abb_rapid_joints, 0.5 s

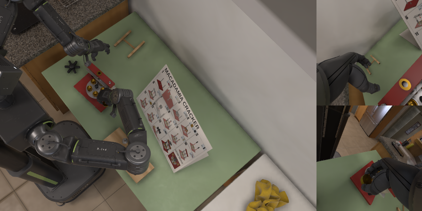R joints 91 55 -111 121 113 -49 -60, 356 -118 125, 1 0 -100, -36 93 0, 21, tips 13 20 104, 20 54 106, 6 53 105, -8 34 48, -18 34 43. L joints 120 24 -127 122 60 -59 104, 477 52 200, 0 2 -100, -100 8 0, 56, tips 12 -5 104, 20 -74 105, 6 -74 105, -8 -34 53, -18 -33 48. Torso joints 741. Base. Camera 155 -612 1550, 25 21 -94, 74 -67 4
T_ROB_R: MoveAbsJ [91.2,55.5,-111.1,121.4,112.7,-48.7,-60.4], vmax, fine, tool0;
T_ROB_R: g_MoveTo 21.2;
T_ROB_R: Set_thumb [12.6,19.8,104.2];
T_ROB_R: Set_index [20.4,53.9,105.5];
T_ROB_R: Set_middle [5.8,53.2,105.2];
T_ROB_R: Set_ring [-8.0,34.2,47.9];
T_ROB_R: Set_little [-17.9,33.9,43.1];
T_ROB_L: MoveAbsJ [120.1,24.1,-127.0,122.3,59.5,-59.4,104.1], vmax, fine, tool0;
T_ROB_L: g_MoveTo 56.3;
T_ROB_L: Set_thumb [12.1,-5.0,104.3];
T_ROB_L: Set_index [19.6,-73.7,105.5];
T_ROB_L: Set_middle [5.7,-74.0,105.1];
T_ROB_L: Set_ring [-8.4,-33.7,53.1];
T_ROB_L: Set_little [-17.9,-32.8,48.3];
Set_torso [741.0];
Set_base [0.0,0.0,0.0];

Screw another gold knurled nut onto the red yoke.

T_ROB_R: MoveAbsJ [95.8,36.4,-102.4,99.7,130.1,-71.3,-81.5], vmax, fine, tool0;
T_ROB_R: g_MoveTo 6.5;
T_ROB_R: Set_thumb [14.6,42.7,96.5];
T_ROB_R: Set_index [18.4,41.2,100.8];
T_ROB_R: Set_middle [5.1,43.4,101.1];
T_ROB_R: Set_ring [-9.0,35.2,46.9];
T_ROB_R: Set_little [-17.5,33.7,43.2];
T_ROB_L: MoveAbsJ [108.4,47.2,-126.9,110.4,59.5,-37.8,58.1], vmax, fine, tool0;
T_ROB_L: g_MoveTo 57.0;
T_ROB_L: Set_thumb [12.2,-5.3,104.3];
T_ROB_L: Set_index [19.5,-74.1,105.5];
T_ROB_L: Set_middle [5.6,-74.3,105.1];
T_ROB_L: Set_ring [-8.2,-33.9,55.6];
T_ROB_L: Set_little [-17.7,-32.9,50.0];
Set_torso [739.7];
Set_base [0.1,0.0,0.0];
